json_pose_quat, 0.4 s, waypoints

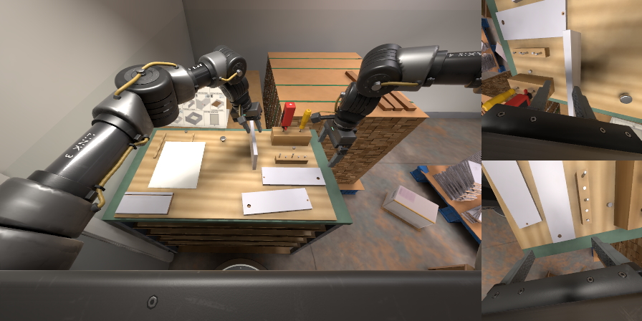R 513 -312 1073, 0 0 -100, 100 -1 0, 110. L 649 -56 1057, 4 -37 -93, 28 90 -35, 42. Base. Head 0 52. Camera 124 0 1515, 62 0 -79, 0 -100 0
{"right": {"position": [0.513, -0.312, 1.073], "rotation": [0.000, 0.711, 0.703, 0.002], "gripper": 0.110}, "left": {"position": [0.649, -0.056, 1.057], "rotation": [0.049, 0.134, 0.972, -0.184], "gripper": 0.042}, "base": [0.000, 0.000, 0.000], "head": [0.000, 0.909]}

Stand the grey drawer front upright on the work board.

{"right": {"position": [0.514, -0.312, 1.073]}, "left": {"position": [0.649, -0.055, 1.055], "rotation": [0.104, 0.410, 0.900, -0.108]}, "base": [0.000, 0.000, 0.001]}
